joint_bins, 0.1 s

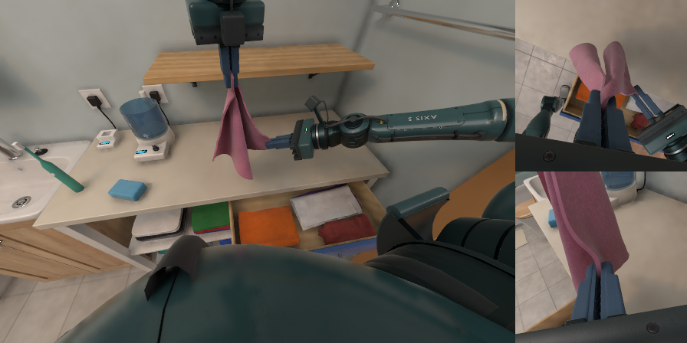R joints 124 77 -145 125 -28 6 -74, 451 -193 1081, 56 72 -41, 80 -60 4, 3. L joints 131 -12 -112 56 -48 88 60, 473 -103 1257, 15 1 -99, 1 -100 -1, 3. Torso joints 472. Base. Head -20 49. Camera 103 -27 1397, 62 -23 -75, -34 -94 0

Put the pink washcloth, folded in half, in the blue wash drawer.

118 131 142 122 131 144 124 2 127 129 129 130 127 127 120 3 129 128 128 128 128 128
